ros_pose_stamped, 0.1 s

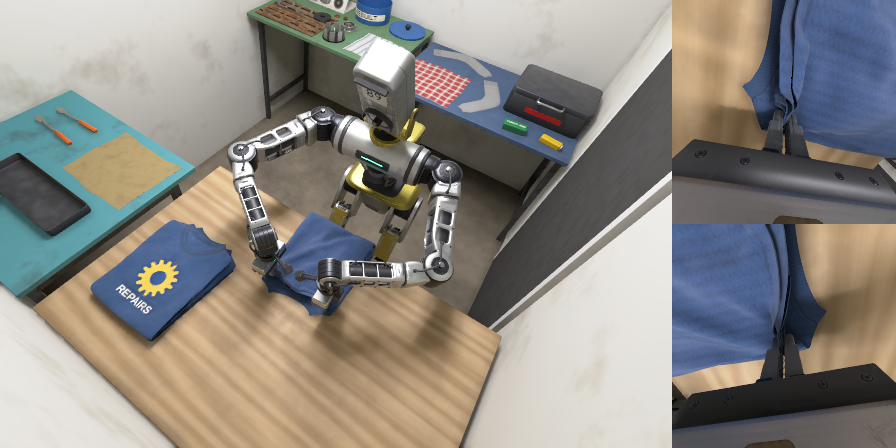R 490 -121 810, -8 0 -100, 100 3 -8, 5. L 483 83 810, -7 -1 -100, -100 -4 7, 5. Base. Camera 915 274 1841, -55 -25 -80, -51 86 8
right_pose: {position: {x: 0.4897, y: -0.1207, z: 0.8097}, orientation: {x: -0.696, y: -0.717, z: 0.026, w: 0.028}}
right_gripper: {position: 0.0045}
left_pose: {position: {x: 0.4831, y: 0.0826, z: 0.8097}, orientation: {x: 0.720, y: -0.693, z: -0.023, w: 0.026}}
left_gripper: {position: 0.0055}
base: {forward: 0.0000, left: 0.0000, turn_left: 0.000}

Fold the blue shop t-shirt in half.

right_pose: {position: {x: 0.4900, y: -0.1204, z: 0.8040}, orientation: {x: -0.693, y: -0.720, z: 0.024, w: 0.022}}
right_gripper: {position: 0.0057}
left_pose: {position: {x: 0.4829, y: 0.0831, z: 0.8042}, orientation: {x: 0.720, y: -0.693, z: -0.023, w: 0.027}}
left_gripper: {position: 0.0066}
base: {forward: 0.0002, left: 0.0000, turn_left: 0.000}
